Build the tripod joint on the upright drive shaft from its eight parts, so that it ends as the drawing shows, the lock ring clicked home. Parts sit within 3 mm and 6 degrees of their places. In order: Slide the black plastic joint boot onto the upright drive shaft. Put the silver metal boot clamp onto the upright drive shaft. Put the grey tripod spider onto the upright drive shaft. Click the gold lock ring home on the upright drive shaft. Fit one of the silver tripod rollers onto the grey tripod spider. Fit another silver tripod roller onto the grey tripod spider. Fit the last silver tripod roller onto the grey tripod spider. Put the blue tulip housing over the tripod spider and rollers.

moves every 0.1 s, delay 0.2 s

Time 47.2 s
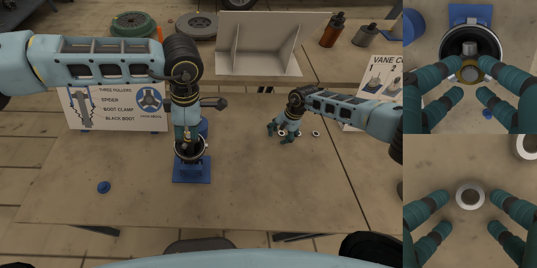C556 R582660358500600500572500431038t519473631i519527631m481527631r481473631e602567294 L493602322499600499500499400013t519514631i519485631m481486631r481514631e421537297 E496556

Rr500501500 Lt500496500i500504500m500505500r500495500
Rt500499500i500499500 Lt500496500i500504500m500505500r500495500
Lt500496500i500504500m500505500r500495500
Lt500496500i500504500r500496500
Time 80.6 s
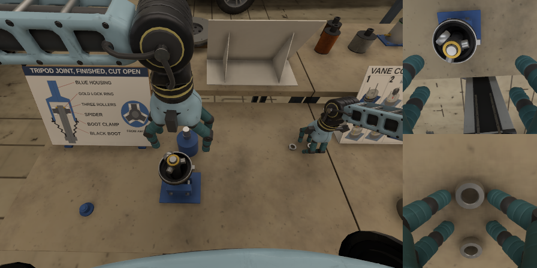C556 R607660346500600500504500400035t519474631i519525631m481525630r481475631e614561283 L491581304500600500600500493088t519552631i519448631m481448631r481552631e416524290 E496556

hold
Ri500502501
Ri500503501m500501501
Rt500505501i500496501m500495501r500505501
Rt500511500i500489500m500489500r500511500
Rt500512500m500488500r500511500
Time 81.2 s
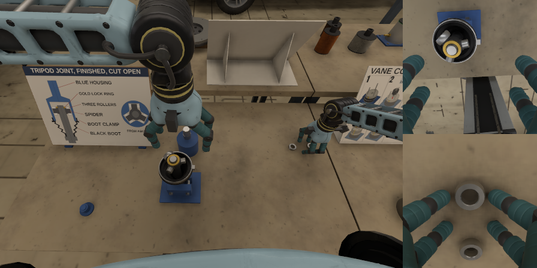C556 R607660346500600500504500400036t519474631i519526631m481526631r481474631e614562283 L491581304500600500600500493088t519552631i519448631m481448631r481552631e416524291 E496556

Rt500503499i500496499m500496499r500503499
Rt500503498i500493497m500496498r500504498
hold
Rt500506499i500490498m500495499r500506499
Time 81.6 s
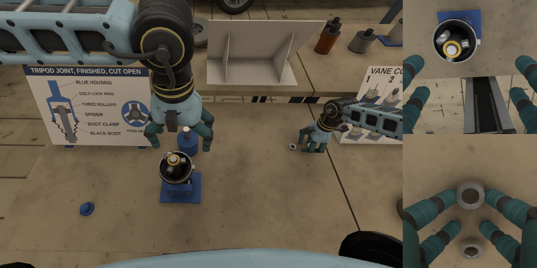C556 R607660346500600500504500400025t519480632i519521632m481517631r481483631e614562283 L491581304500600500600500493088t519552631i519448631m481448631r481552631e416524291 E496556

R499500499
R499497499
R498493498
R495486497500500501500
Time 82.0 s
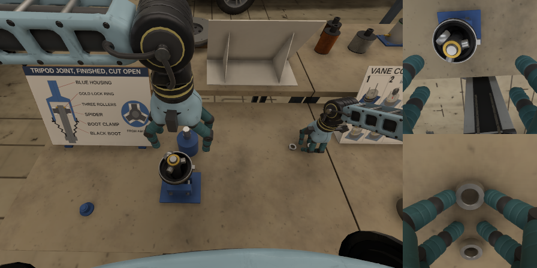C556 R607660346500600500504500400025t519480631i519521631m481515629r481486629e614562283 L491581304500600500600500493088t519552631i519448631m481448631r481552631e416524291 E496556

R484478493500500505500
R472472489500500509500
R457469483500499516500
R446468479499498522500
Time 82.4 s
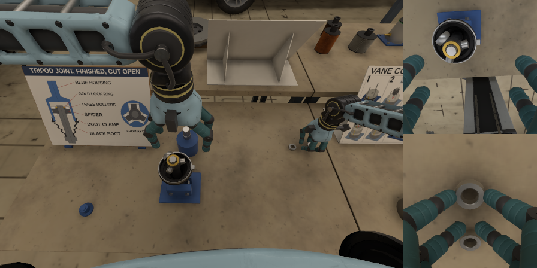C556 R605656345498600500504500400024t519480631i519521632m481513629r481488629e616560281 L491581304500600500600500493088t519552631i519448631m481448631r481552631e415524290 E496556

R440468476498497527500
R437467476498497530500
R436467476498497532500e507495487
R435468475497497533500
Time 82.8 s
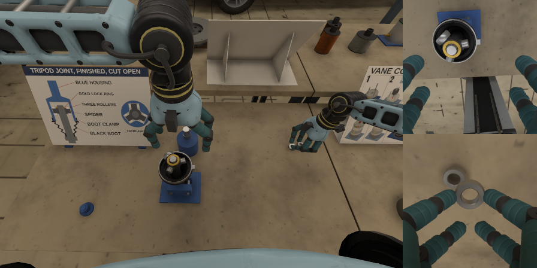C556 R588646339476597499505501400024t519480631i519521632m481513629r481488629e621556274 L491581304500600500600500493088t519552631i519448631m481448631r481552631e416524291 E496556

R435468475497496533500
R435468475497496533500
R436468475496497533500
R435468476496497533500
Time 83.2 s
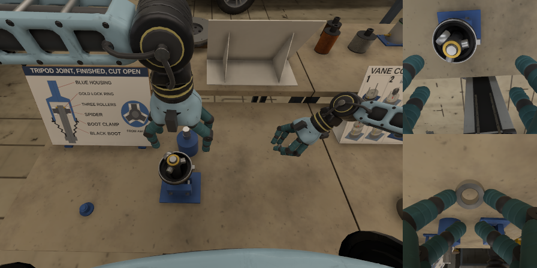C556 R565634330442581495509500400024t519480631i519521632m481513629r481488629e623555270 L491581304500600500600500493088t519552631i519448631m481448631r481552631e416524291 E496556

R435468476496497533500
R434469476496497533500
R434469475495497533500
R435470476495498532500
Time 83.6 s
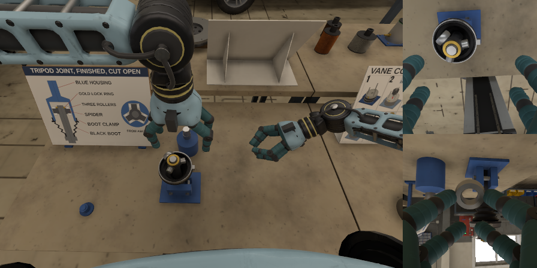C556 R544624323419558489513500401024t519480631i519521632m481513629r481488629e623558270 L491581304500600500600500493088t519552631i519448631m481448631r481552631e416524291 E496556

R437470476495498529500e485523517
R441472477496498525500e484523517
R452477482497499519500e485519515
R465484486498500512500
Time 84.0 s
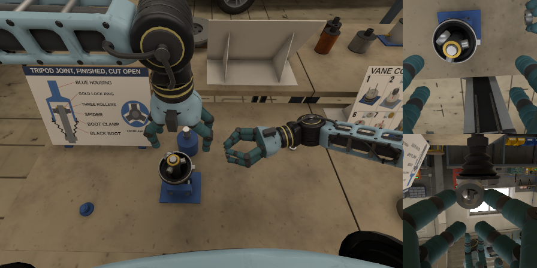C556 R519612313403519483517499401024t519480631i519521632m481513629r481488629e619565274 L491581304500600500600500493088t519552631i519448631m481448631r481552631e416524291 E496556

R480490492499500506500
R491495495
hold
hold
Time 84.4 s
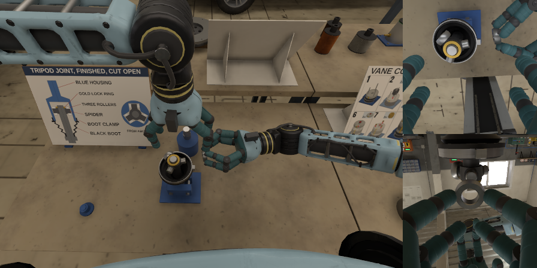C556 R505605308402501482518499402024t519480631i519521632m481513629r481488629e615570278 L491581304500600500600500493088t519552631i519448631m481448631r481552631e416524291 E496556

R499500499
hold
hold
R499500499
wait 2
R496501498500500501500
R491502497
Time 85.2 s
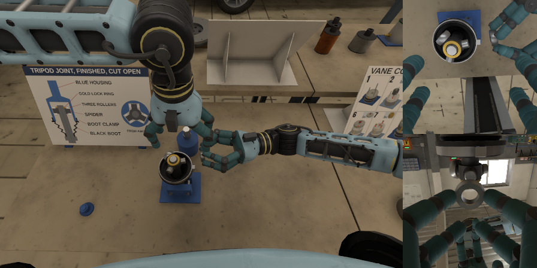C556 R505605308402500482518499402024t519480631i519521632m481513629r481488629e615570278 L491581304500600500600500493088t519552631i519448631m481448631r481552631e416524291 E496556

R485503496500500502500
R481504495
R480503495500500502500
R481502496
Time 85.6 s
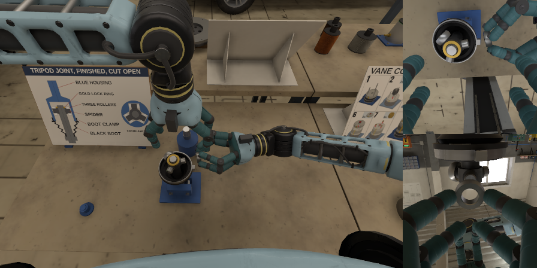C556 R501606307402499482518500402024t519480631i519521632m481513629r481488629e613572279 L491581304500600500600500493088t519552631i519448631m481448631r481552631e416524291 E496556

R484500496
R487500497
R489500497
R491500497
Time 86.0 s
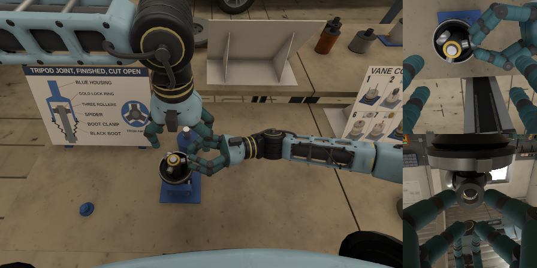C556 R495606306402497482518500402024t519480631i519521632m481513629r481488629e610575282 L491581304500600500600500493088t519552631i519448631m481448631r481552631e416524291 E496556

R493499498
R494499498
hold
hold
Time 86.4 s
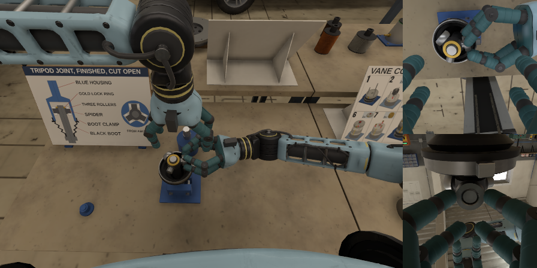C556 R492606306402497482518500402024t519480631i519521632m481513629r481488629e608577283 L491581304500600500600500493088t519552631i519448631m481448631r481552631e416524291 E496556

hold
Rt500504499i500493498
Rt500501500i500498500
Rt500499500i500501500m500501500r500499500
Rt500497500i500503500m500504500r500496500
Rt500495499i500505499m500506500r500494500
Rt500488499i500511499m500514501r500485501
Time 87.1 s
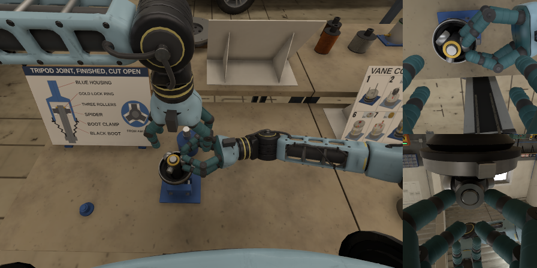C556 R492606305402497482518500402025t519479632i519521632m481513629r481488629e608577283 L491581304500600500600500493088t519552631i519448631m481448631r481552631e416524291 E496556

Rt500492499i500508499m500513501r500486501
Rt500496500i500505500m500511501r500488501
Ri500501500
hold
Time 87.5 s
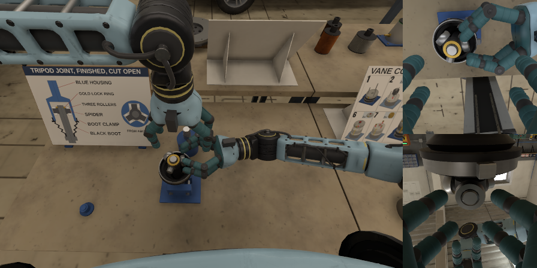C556 R492606305402497482518500402044t519470631i519530631m481523630r481477630e608577283 L491581304500600500600500493088t519552631i519448631m481448631r481552631e416524291 E496556

Ri500499500
R501500499
R504500500
R512501501500500499500
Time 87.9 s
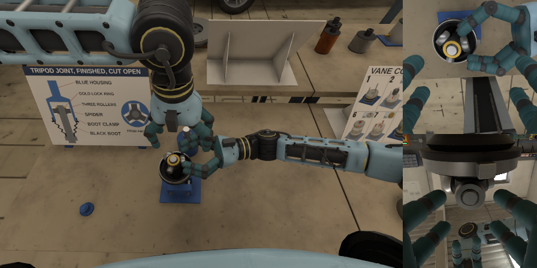C556 R492606305402497482518500402045t519470631i519531631m481529631r481471631e608577283 L491581304500600500600500493088t519552631i519448631m481448631r481552631e416524291 E496556

R521502504500500498500m500501500 L500500498
R533508508501500494500 L499505496
R544514513502499489500 L499512493500499500500
R554521519504498481500 L497522490500498500500
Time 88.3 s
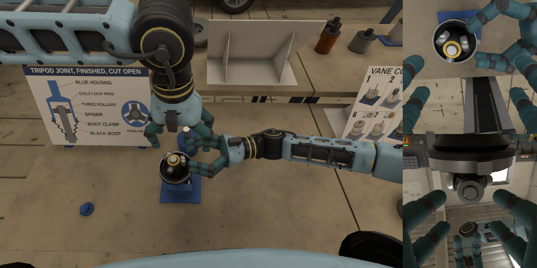C556 R496607306402498482518499402044t519470631i519530631m481529631r481471631e610575282 L491581304500600500600500493088t519552631i519448631m481448631r481552631e416524291 E496556

R559526523505498474500 L496532486500497500500e497508502
R562528525506497469500 L495537484500496500500
R562530525507497466500 L495538483500496500500
R563530525508497464500 L496531486
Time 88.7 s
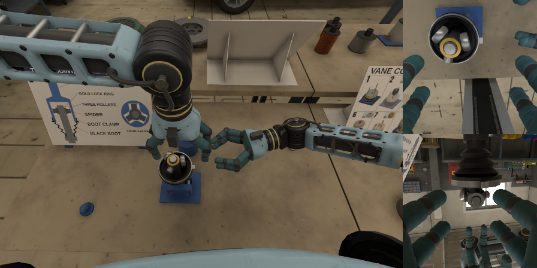C556 R513614312404518481519500402044t519470631i519530631m481530631r481471631e616567278 L491588301500600500600500495088t519552631i519448631m481448631r481552631e415526291 E496556

R562531526508498464500 L497522490
R562531526508498464500e500481506 L498512493
R562531526508498464500e498484508 L498505496
R562531526509497463500e496489509
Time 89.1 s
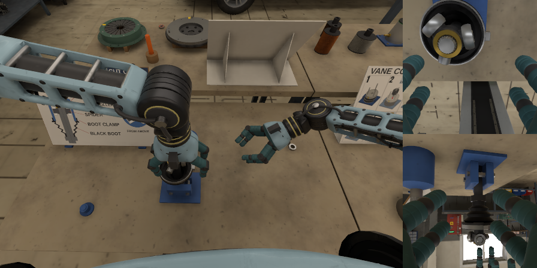C556 R538627323422560482523500403044t519470631i519530631m481530631r481471631e619559277 L490600296500600500600500499088t519552631i519448631m481448631r481552631e415530292 E496556

R562531526509497463500e494493511
R562532525510497463500e493494512
R561532525510498464500
R559530525510498467500
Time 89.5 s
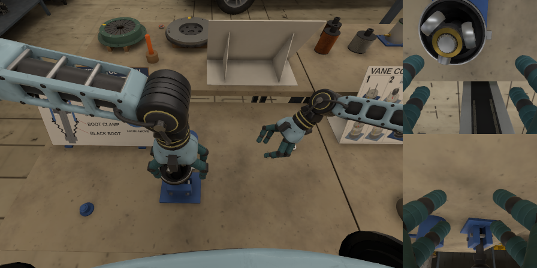C556 R561639332455588488526500403044t519470631i519530631m481530631r481471631e618555279 L489601296500600500600500499088t519552631i519448631m481448631r481552631e414530292 E496556

R555528523508498471500
R544522518507498478500
R532516513505499485500
R517509507503499491500
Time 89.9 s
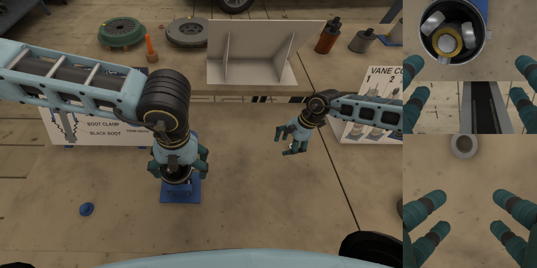C556 R580649340486599496528500404044t519470631i519530631m481530631r481471631e615554283 L489600296500600500600500499088t519552631i519448631m481448631r481552631e414530292 E496556

hold
hold
hold
hold
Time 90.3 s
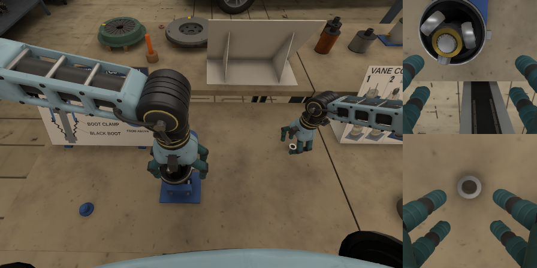C556 R588653344500600500529500404044t519470631i519530631m481530631r481471631e614555285 L489600296500600500600500499088t519552631i519448631m481448631r481552631e414530292 E496556

R499504499t500502500i500497500m500497500r500503500
R500510499t500505499i500493499m500493499r500507499
R500515499t500502500i500497500m500498500r500502500
R499517500t500505499i500493499m500494499r500506499
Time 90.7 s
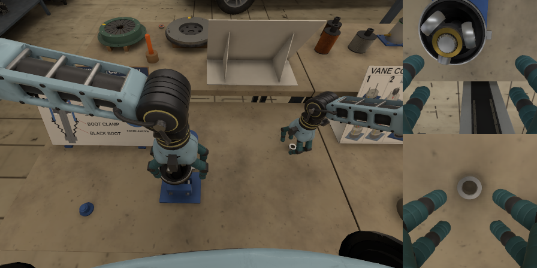C556 R588654344500600500529500404042t519471631i519529631m481529631r481472631e613555286 L489600296500600500600500499088t519552631i519448631m481448631r481552631e414530292 E496556

R499513499t500500501i500501501m500501501r500498501
R499508499
hold
Rt500498500i500503500
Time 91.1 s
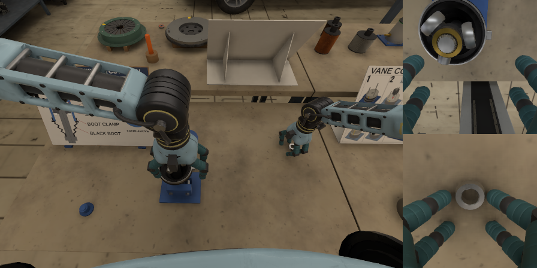C556 R588660344500600500529500404034t519474631i519524631m481525630r481475630e611558287 L489600296500600500600500499088t519552631i519448631m481448631r481552631e414530292 E496556

Rm500502500
Rt500498500
Ri500503500
Rt500505500i500495500m500495500r500505500 Lt500506500i500494500m500494500r500506500
Rt500511500i500489500m500489500r500511500
Rt500512500
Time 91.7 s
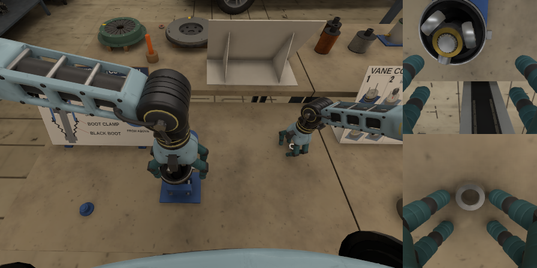C556 R589660344500600500529500404037t519473631i519526631m481526631r481474631e611558288 L489601296500600500600500499088t519552631i519448631m481448631r481552631e415530292 E496556

R500501499500500500500t500501500i500498500m500499500r500502500 Lr500503500
Rt500502498i500494498m500497498r500504498
hold
Rt500506499i500492498m500494499r500506499 L500500499
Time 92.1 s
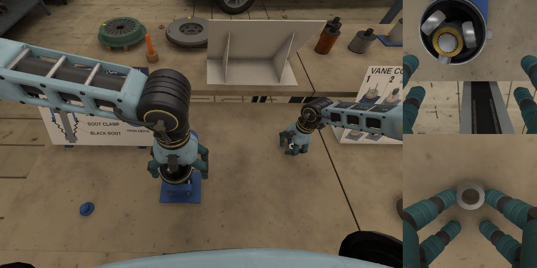C556 R589660344500600500529500404025t519480632i519522631m481517631r481483631e612558288 L489601296500600500600500499099t519557631i519442631m481443631r481557631e415530293 E496556

R499501499r500504499 L500504500
L500509500
L500515500500499500500
L500520498
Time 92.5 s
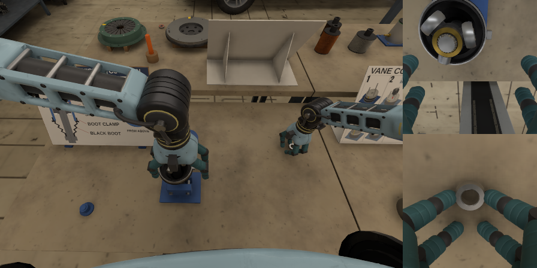C556 R589660344500600500529500404025t519480631i519521631m481515629r481486629e611558288 L489601296500600500600500499099t519557631i519442631m481442631r481558631e415530293 E496556

L501519496
L503515494
L506510492
L509505490
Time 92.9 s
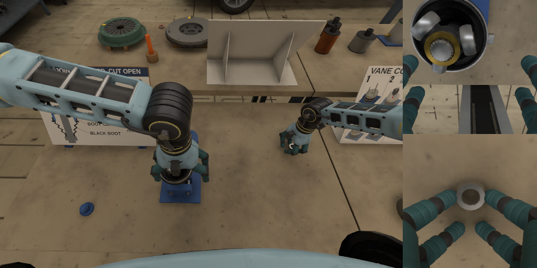C556 R589660344501600501529500404025t519481631i519521631m481513629r481487629e611558288 L490607296500600500600500500099t519557631i519442631m481442631r481558631e416533294 E496556

L512501491
L514500492
L515500496
L516500498
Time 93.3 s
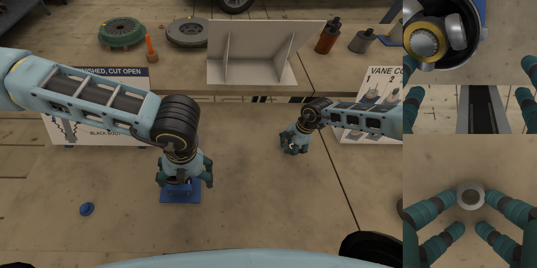C556 R589660344501600501529500404025t519481631i519521631m481513629r481487629e611558288 L492610293500600500600500500099t519557631i519442631m481442631r481558631e419534296 E496556

L515500502
L514499505
R500500498 L512499508i500502501
R499498498 L510500509
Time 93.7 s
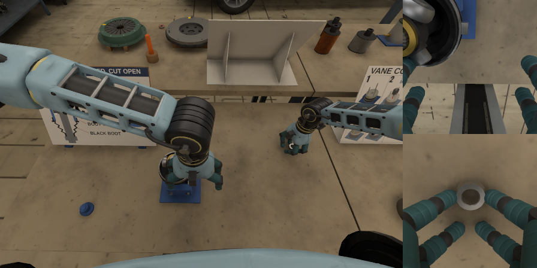C556 R589660344501600501529500404025t519481631i519521631m481513629r481487629e611558288 L498610292499600500600501500101t519557631i519441631m481442631r481558631e425535297 E496556

R498493498 L507500507
R495487497500500502500 L504499506i500501500
R486478494499501505500 L500498503
R474472488497501510500 L498496500i500499499e499495499
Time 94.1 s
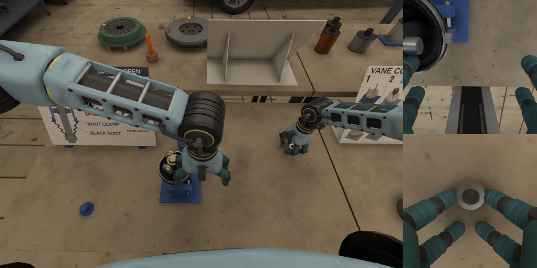C556 R588659344500600500529500404024t519481631i519521631m481513629r481487629e611558287 L502610295499600500600501500098t519557631i519443632m481442631r481558631e428535298 E496556

R461466482495502517500 L497489498i500498499
R451464477493503525500 L497481499i500497499
R445463474492503530500e510494487 L496474509i500496499
R442464473491503534500e509499486 L493470522i500495499
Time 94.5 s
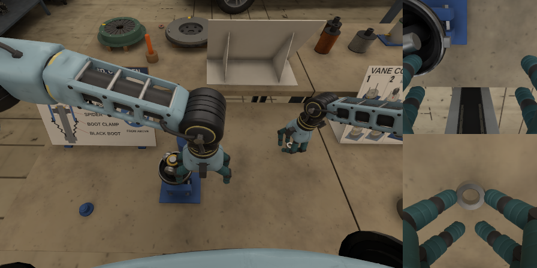C556 R582652341493600499528501404024t519481631i519521631m481513629r481487629e615555283 L502609296500600500600500500096t519557631i519445632m481442631r481558631e428534298 E496556

R440464473491503535500e508503486 L488476541500499500500
R440463473491504536500e507505487 L484486555i500499500
R440464473492504536500 L481503564500498500500
R441464473492504537500 L480518566501498500500
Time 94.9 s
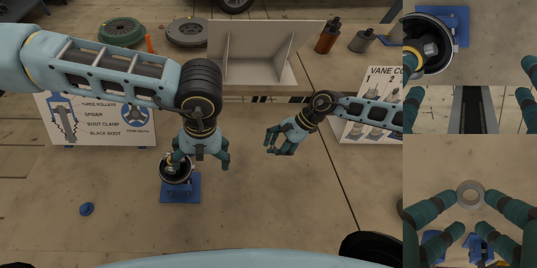C556 R560639331454588489524501403024t519481631i519521631m481513629r481487629e619554278 L500599303500600500600500500100t519558631i519441631m481442631r481558631e425531297 E496556

R441464473493504537500 L481533564501498500500
R441464473493504537500 L482543560
R440465472494504537500 L483548555502498500500
R440466472494504536500 L484548548
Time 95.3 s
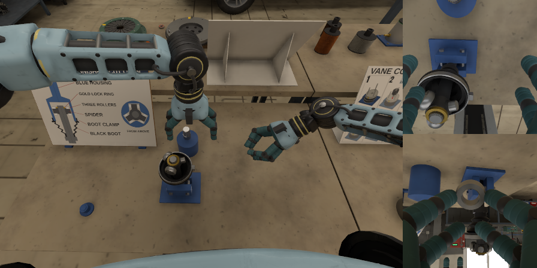C556 R542627323425564485520500402024t519481631i519521631m481513629r481487629e621557274 L495602323500600499600500502100t519558631i519442631m481442631r481558631e424536297 E496556

R441467473495504533500 L488540537
R446469475496504529500 L491530526
R456474479497503522500e490520508 L495517514
R468481484498502515500
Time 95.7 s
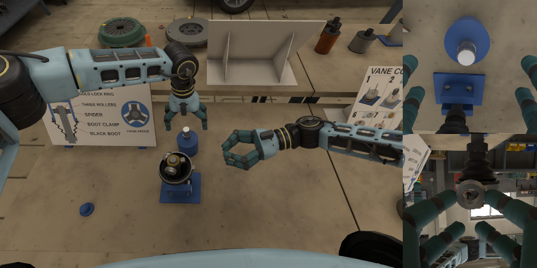C556 R520615313405526485515500401024t519481631i519521631m481513629r481487629e619563274 L489618342500600499600500504100t519557631i519442631m481442631r481558631e429546299 E496556

R481489490
hold
L500500499
hold
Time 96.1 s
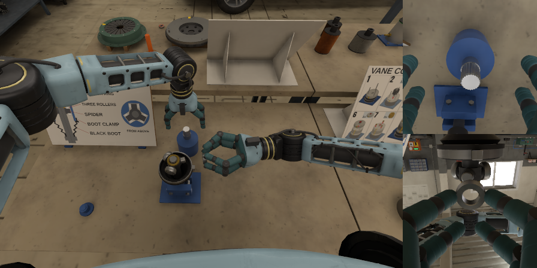C556 R505605306401501488512500401024t519481631i519521631m481513629r481487629e617569276 L488623347500600500600500504100t519558631i519442631m481442631r481558631e431549300 E496556

hold
R495500500500498501500 L499506496t500495500i500506500m500505500r500495500
R491501501500495501500 L500514493t500491500i500510500m500509500
R484503503500492501500 L500524490t500496500i500505500m500504500r500495500
